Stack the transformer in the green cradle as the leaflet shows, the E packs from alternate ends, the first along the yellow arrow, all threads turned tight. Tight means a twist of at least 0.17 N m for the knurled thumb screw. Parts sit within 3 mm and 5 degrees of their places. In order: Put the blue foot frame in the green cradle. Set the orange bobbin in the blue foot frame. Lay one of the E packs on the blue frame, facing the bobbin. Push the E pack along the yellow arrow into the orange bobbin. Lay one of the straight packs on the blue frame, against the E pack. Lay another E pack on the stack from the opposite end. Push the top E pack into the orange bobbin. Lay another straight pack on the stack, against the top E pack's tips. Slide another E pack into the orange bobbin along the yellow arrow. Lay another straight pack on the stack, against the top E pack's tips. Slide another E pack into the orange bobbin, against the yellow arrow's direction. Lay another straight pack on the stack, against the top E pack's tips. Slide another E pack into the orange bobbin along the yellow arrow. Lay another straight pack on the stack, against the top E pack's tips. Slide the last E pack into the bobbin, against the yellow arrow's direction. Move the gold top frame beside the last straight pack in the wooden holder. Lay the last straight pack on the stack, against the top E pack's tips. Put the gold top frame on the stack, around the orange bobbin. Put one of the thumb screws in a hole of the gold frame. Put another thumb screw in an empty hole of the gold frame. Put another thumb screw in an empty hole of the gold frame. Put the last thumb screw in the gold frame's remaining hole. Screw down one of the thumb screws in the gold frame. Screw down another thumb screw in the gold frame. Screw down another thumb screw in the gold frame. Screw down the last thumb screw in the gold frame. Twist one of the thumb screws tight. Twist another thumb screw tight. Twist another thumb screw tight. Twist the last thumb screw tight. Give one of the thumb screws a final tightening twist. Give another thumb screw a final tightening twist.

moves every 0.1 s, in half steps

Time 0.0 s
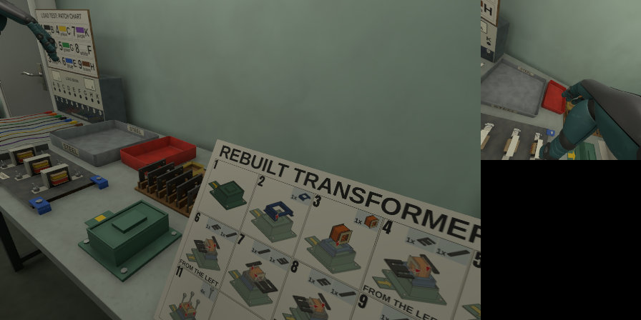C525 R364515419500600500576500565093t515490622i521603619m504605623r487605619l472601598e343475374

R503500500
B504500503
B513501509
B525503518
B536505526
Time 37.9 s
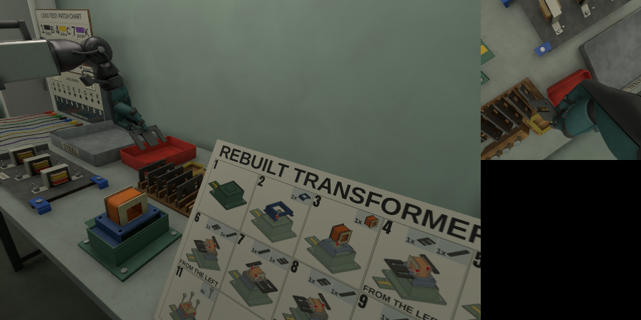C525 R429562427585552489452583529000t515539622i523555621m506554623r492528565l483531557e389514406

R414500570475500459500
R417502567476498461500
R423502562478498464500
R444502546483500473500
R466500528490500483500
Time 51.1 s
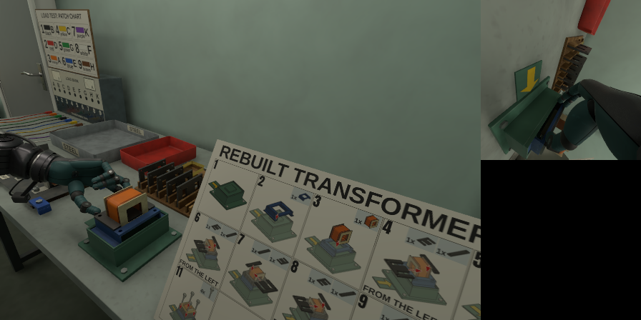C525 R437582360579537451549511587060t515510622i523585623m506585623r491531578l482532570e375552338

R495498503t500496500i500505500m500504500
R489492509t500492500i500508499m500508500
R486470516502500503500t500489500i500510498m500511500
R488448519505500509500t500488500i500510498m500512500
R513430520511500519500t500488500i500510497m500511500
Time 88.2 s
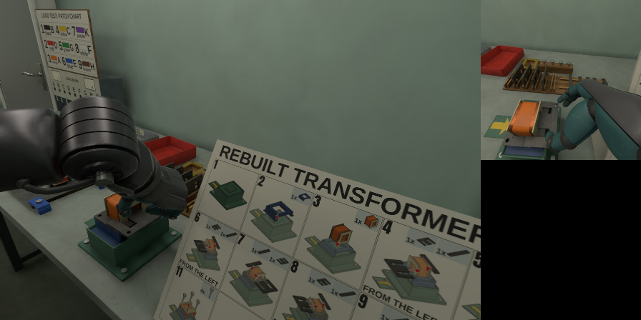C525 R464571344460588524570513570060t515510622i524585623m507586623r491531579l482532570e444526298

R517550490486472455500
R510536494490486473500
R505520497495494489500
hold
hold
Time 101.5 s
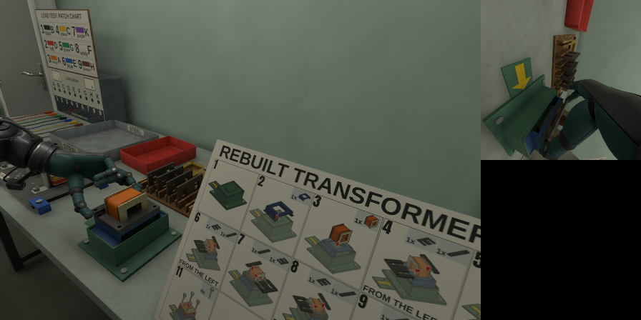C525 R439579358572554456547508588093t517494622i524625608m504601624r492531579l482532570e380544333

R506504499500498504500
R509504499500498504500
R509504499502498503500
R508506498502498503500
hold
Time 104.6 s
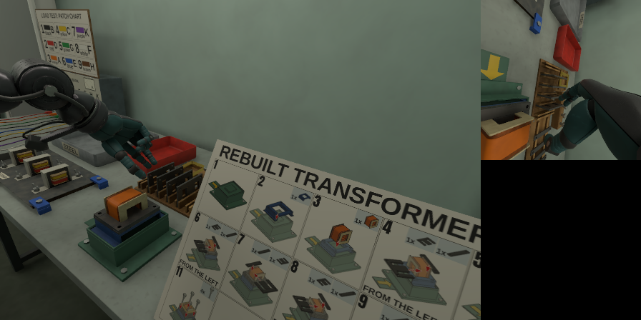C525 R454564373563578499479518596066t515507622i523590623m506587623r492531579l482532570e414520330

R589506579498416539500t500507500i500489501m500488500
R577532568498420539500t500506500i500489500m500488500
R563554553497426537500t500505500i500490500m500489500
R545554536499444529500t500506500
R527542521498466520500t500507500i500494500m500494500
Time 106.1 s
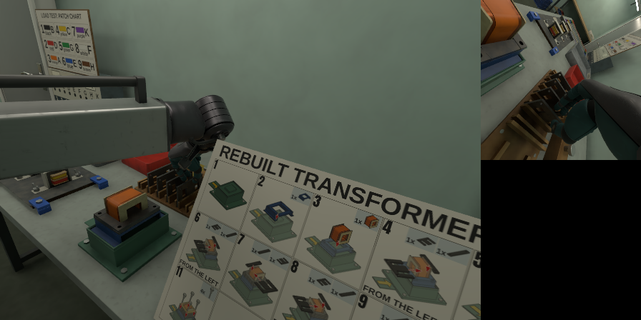C525 R473582392518594530415500553016t516532621i524563623m506564622r492531578l482532570e469533350

R500514500
R502506499r500501501l500500502
Rt500498501
hold
hold
Rt500504500i500497500m500497500
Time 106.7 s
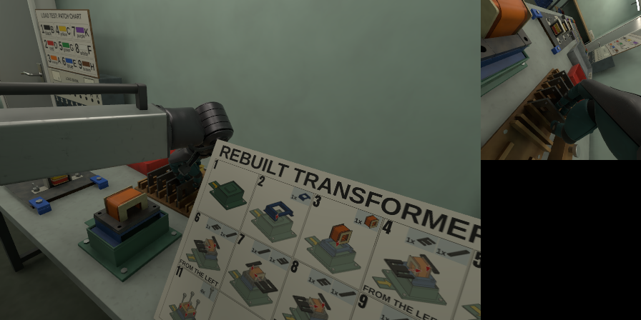C525 R473584392518594530415500553020t515530622i524565623m506565623r492532578l482532570e469535350

Rt500505500i500495499m500496500
Rt500505500m500496500
Rt500504500i500496499m500496500
Rt500504500i500499500m500496500
Rt500504500m500496500
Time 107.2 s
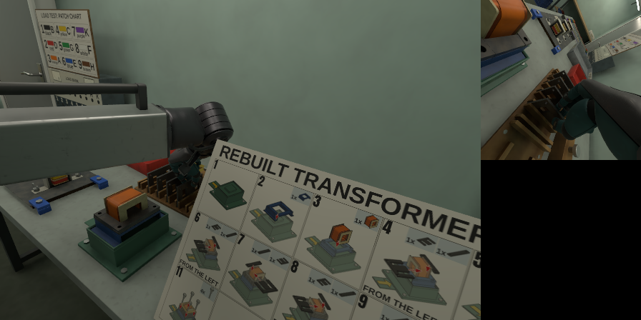C525 R473584392518594530415500553007t515537622i524559622m506559623r492532578l482532570e469535350

Rt500504500m500496500
Rt500504500m500495500
Rt500502500i500499500m500497500
Rt500499500m500501500
hold
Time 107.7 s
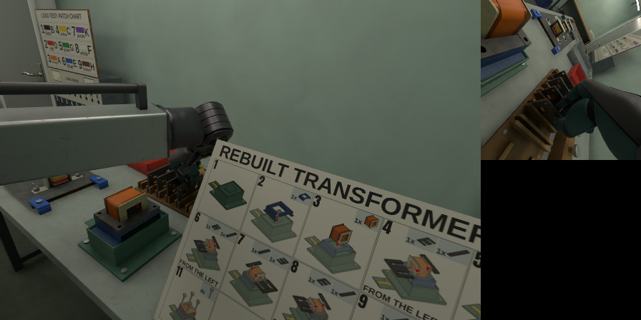C525 R473583392518594530415500553005t515538623i524559622m507557623r492532578l482532570e469535350

Ri500497499
Ri500495499
hold
Ri500502501
Rt500505498i499500500m500497499
Rt501511496i499497499m499495498r500499497l501500498
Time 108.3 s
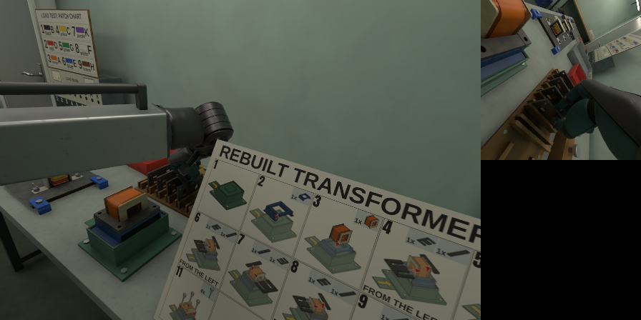C525 R473584392518594530415500553004t515538622i524557622m506557623r492532578l482532570e469535350

Rt502516494i498493498m499492497r500499496l502499496
R500496500t502515494i499493498m499492496r500499496
R500492500r500499496l502500496
R500478500i499493498m500492496r500499496l502500496
R500458500r500499496
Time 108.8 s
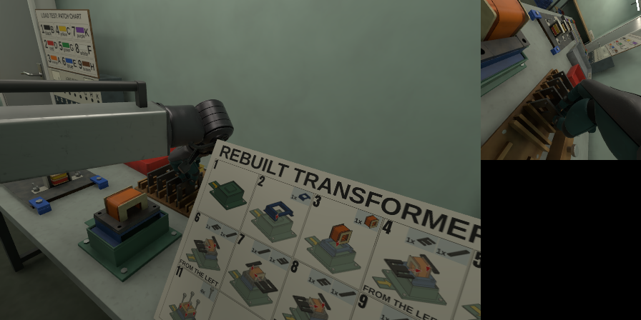C525 R473582392518594530415500553000t515540622i524556621m506556622r492530573l483531565e469533350

R491438501497500495500r500499496l501499496
R478426502490500487500r500499496l500499496
R462430502482500474500
R444452504473500456500r500499496l500500497
R430474501466500444500t501514494m499493497r500499496
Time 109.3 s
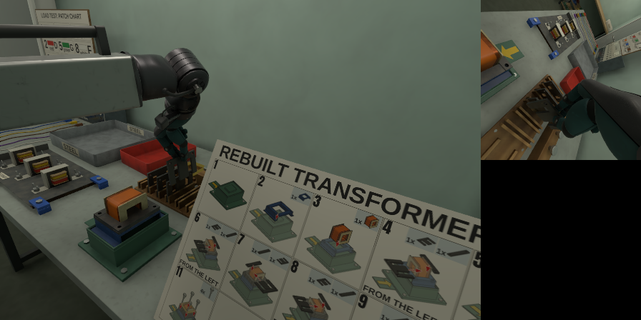C525 R467566392533592520416518552000t515540622i524555621m507556622r492529569l483530560e453514355

R425488499461500437500
R421500494459500433500r500500496l500501499
R417512483458500432500
R412522472456500433500
R410532461458500435500
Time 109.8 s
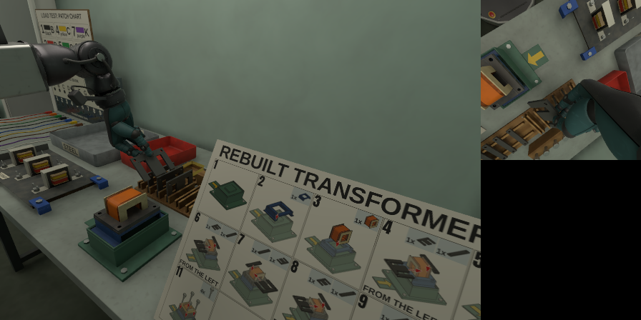C525 R445565387584552488453583530000t515540622i524555621m506556623r492528564l483531557e404517366

R417536452462500439500
R430536447468500447500
R446536442473500460500
R463534440481500472500
R478526448489500481500
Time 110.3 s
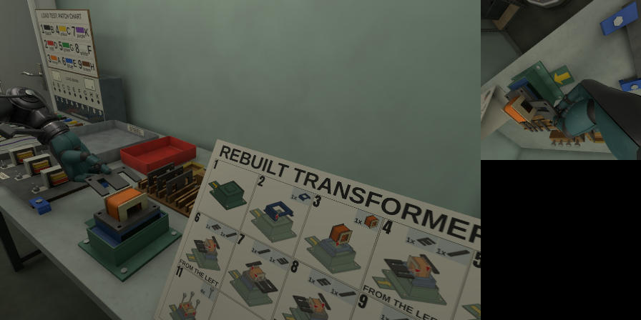C525 R428573372598506481495600504000t515540622i524555621m506556623r492528564l483531557e373540360

R487518463494500490500
R493512481495500496500
R499504494
hold
hold
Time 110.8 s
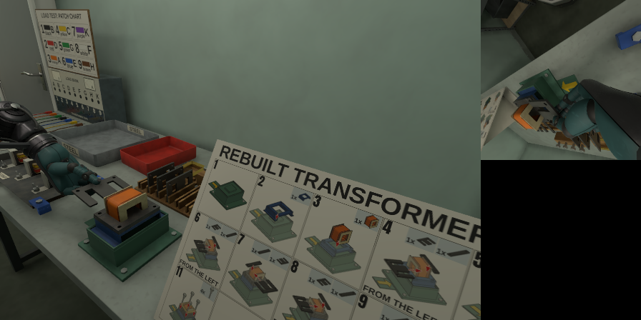C525 R425575367598500481500600500000t515540622i524555621m506556623r492528564l483531557e370544356

R502500499500502500500
R503500498
R508504498502502499500
R510506494505502497500
R517508490
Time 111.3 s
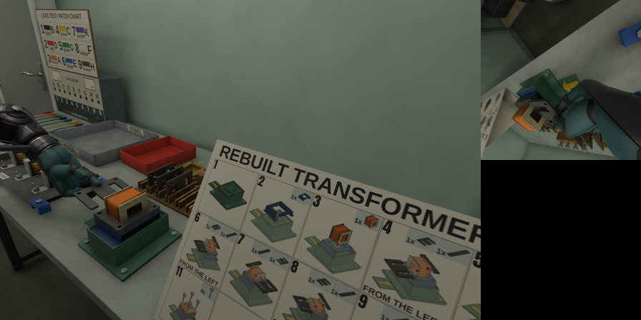C525 R427576365598499479501600503000t515540622i524555621m506556623r492528564l483531557e370545355

R522508486502502499500
R520506487502502499500
R518502491
R515504493
R510506494
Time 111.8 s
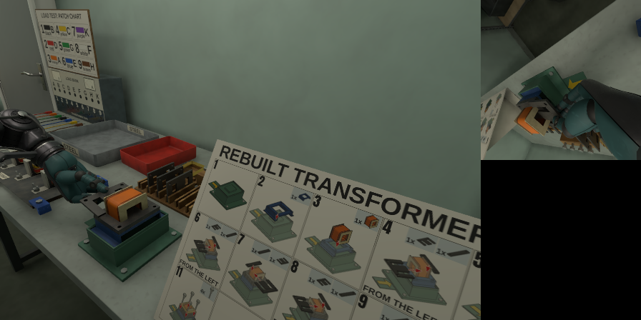C525 R431578363598499478502600504000t515540622i524555621m506556623r492528564l483531557e374547353

R510506494
R513508494
R515506493
R516504492
R516504492
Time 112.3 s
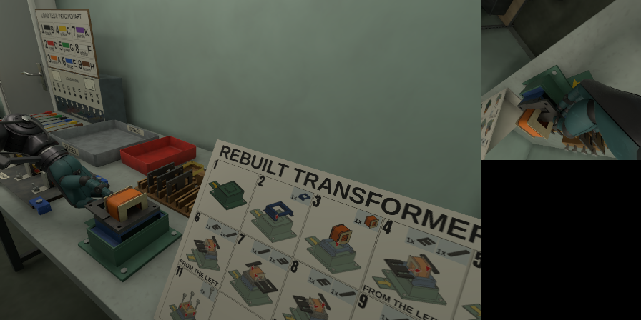C525 R435579361598499478502600503000t515540622i524555621m506556623r492528564l483531557e377548351

R511502495
R505500497
R503500498
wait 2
Rt501510496i499496499m500494497
Rt500504499i500499500m500498499
Rt500499500i500501500m500501500r500500501
Rr500500501
Rt500499500i500501500m500501500r500500499
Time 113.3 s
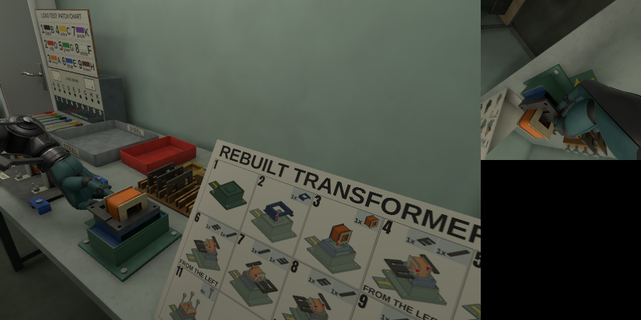C525 R436579360598499478502600503004t514539622i524557622m506558623r492528565l483531557e378548350

Rt500499500m500501500r500500499
Rt500497500i500503501m500503500
Rt500493500i500507502m500506500r500500503l500500503
Rt500491500i500510501m500509500r499501506l500500504
Rt501489500i500512501m500511500l500500509
Rt501488500i500513500m500511500l500500505
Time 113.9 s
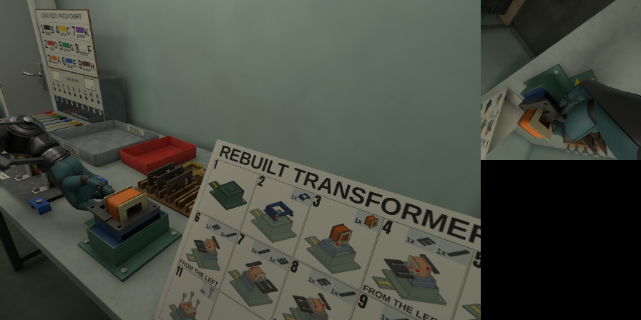C525 R436579360598499478502600503022t514530622i524567623m506567623r492529570l483531561e378548350

Rt501488500i500513500m500511500r500502505l500501508
Rt500488500i500510499m500511500r500502505
Rt500488500i500512500m500512500r500501503l500501506
Rt500491500i500514500r500501503l500501502
Ri500516499l500501502
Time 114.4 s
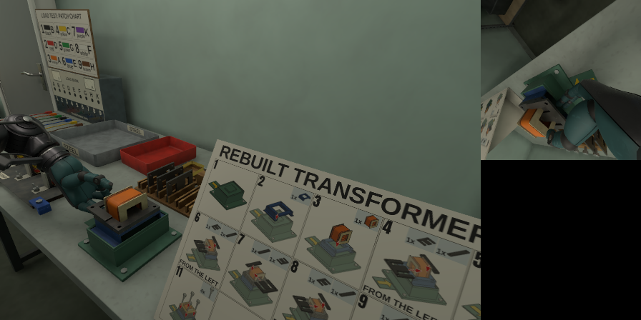C525 R436579360598499478502600503050t515514622i523575623m507582623r492531576l482532569e378548350

Ri500517498l500501502
Ri500519498
Ri501520497
Ri501522497
Ri501523496
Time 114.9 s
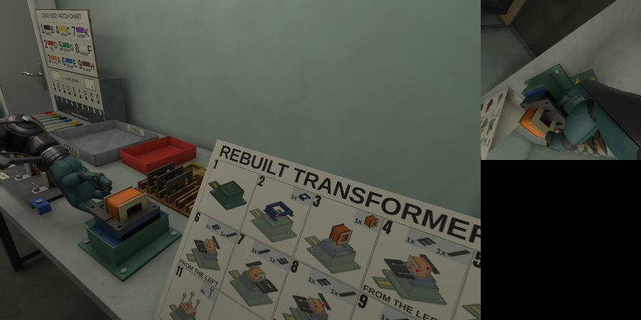C525 R436579360598498478502600503055t515511622i523577623m507585623r492532578l482532570e378548351

Ri501524496
Ri501526496
Ri501527496
hold
Ri502528496
R503508501i502529496
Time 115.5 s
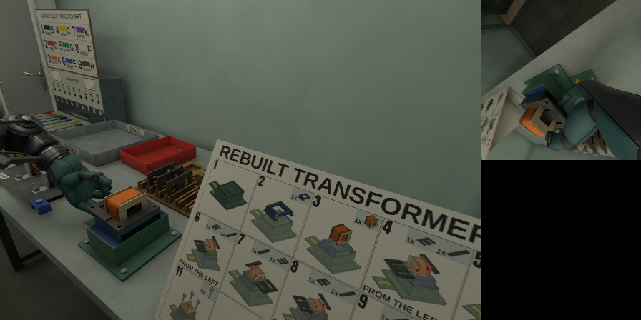C525 R436578360598498478503600503056t515511622i523578623m507585623r492532578l482532570e378548351

R498508504i502531495
R491508508i502532494
R481510514506502501500i502529494
R475502517511504498500i499489503
R480500517530510496500i499479506
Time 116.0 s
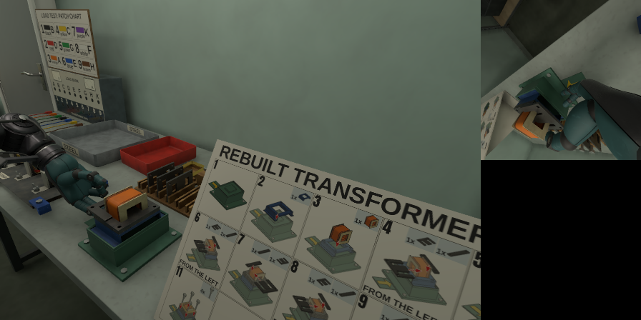C525 R431580363597499477503600507070t515510622i525606618m507585623r492532578l482532570e374548353

R488500512550518493500i499480505
R497498507566526490500i500489502
R503498505577530488500
R505498504580532486500i500498500
R505498504582532485500
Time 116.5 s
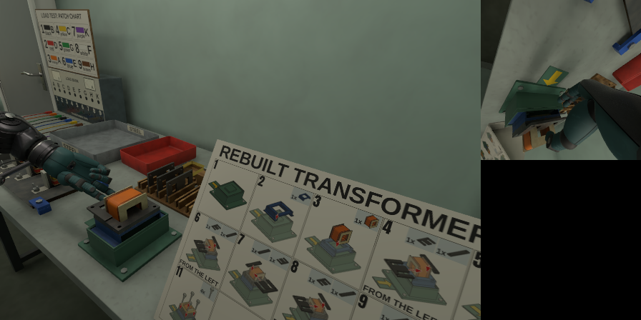C525 R430579364588513454525570567060t515510622i524585623m507585623r492532578l482532570e372547348

R504498502583530487500
R504500500579528487500
R508500498568526489500
R511498495556522492500
R516500492534512494500
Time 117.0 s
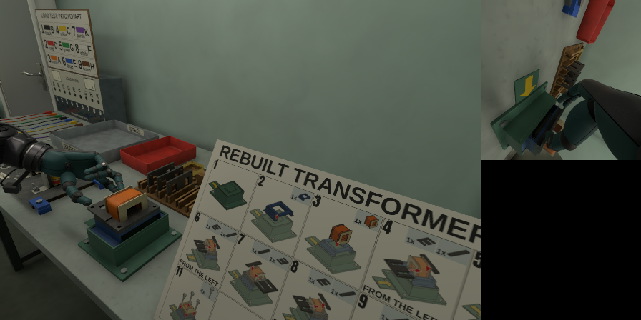C525 R431580363578537449549515586060t515510622i524585623m507585623r492532578l482532570e371549342

R522502489514504496500
R520502487504502500500
R517500490
R515500493
R511500495
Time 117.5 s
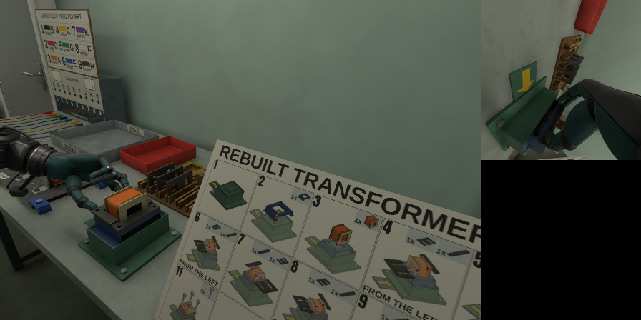C525 R436580361578538450550511586060t515510622i524585623m507585623r492532578l482532570e374550339

hold
hold
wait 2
R504500500
hold
R504502500
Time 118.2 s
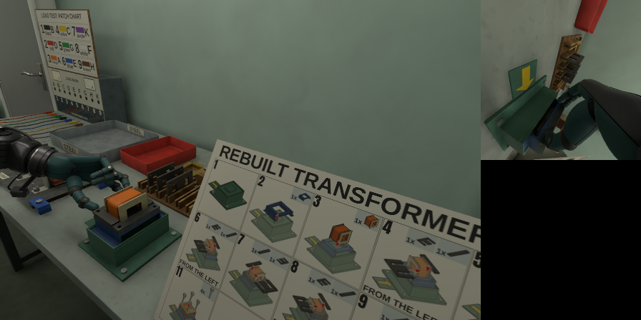C525 R436580360578538450550511586060t515510622i524585623m507585623r492532578l482532570e375549338

R504502500
R505500497500498500500
R503500498
hold
hold
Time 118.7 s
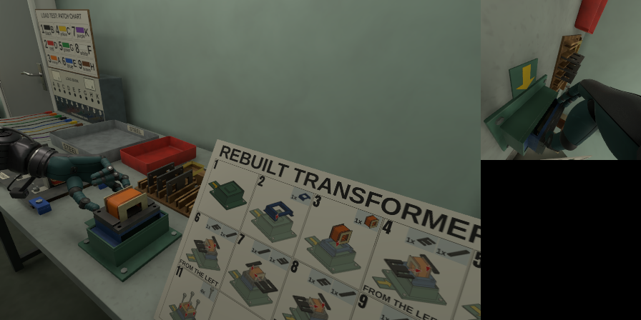C525 R437580360578538450549511586060t515510622i524585623m507585623r492532578l482532570e375550338

R496498505t500496500i500504500m500504500
R487488510501500502500t500492500i500508499m500507500
R486466516502500503500t500489500i500510498m500510500
R493444519505500509500t500488500i500510498m500511500
R523434519510500517500t500488500i500510498m500512500
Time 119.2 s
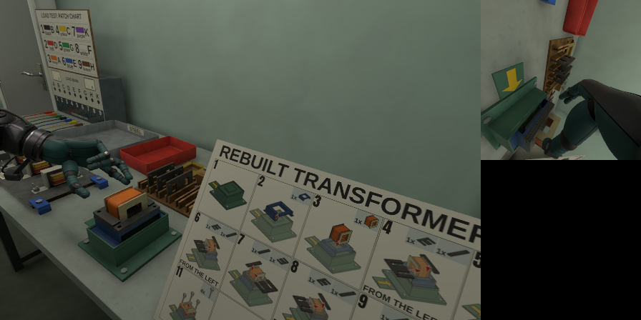C525 R434571364576543452549511587083t515498622i524596621m507597623r492532578l482532570e374542340

R561438519517500527500t500490500i500509498m500510500
R594458522522500531500
R614480526524500535500
R622492526524500535500
R623496525524500535500
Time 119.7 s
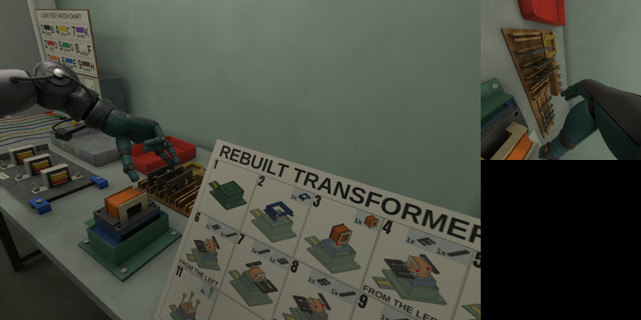C525 R461563371557574463546508588093t515490622i524603619m507605623r492532578l482532570e404524343

R621504525525500536500
R615516523525500536500
R601542520524498535500
R585572516524500535500
R571590513524500535500
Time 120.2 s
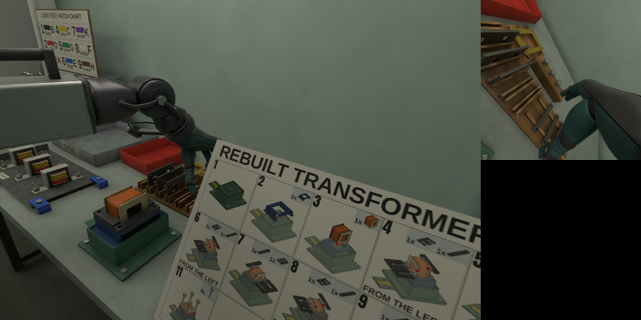C525 R488575377527595483544504590093t515490622i524604619m507605623r492532578l482532570e443524343

R563592511523500533500
R545574508517500525500
R526548505511500514500
R511522503505500509500
R503508501
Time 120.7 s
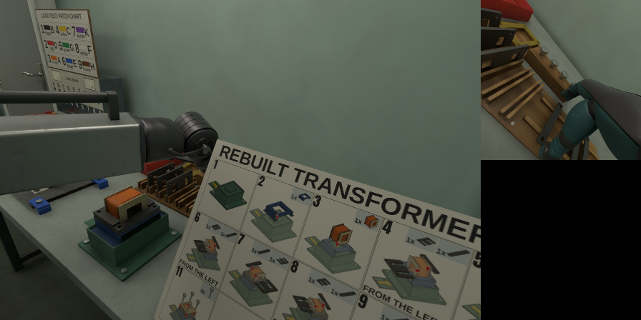C525 R496589379511599494543501590093t515490622i524604619m507605623r492532578l482532570e462537341

hold
hold
R500506500499502498500
R500514500
R500520500
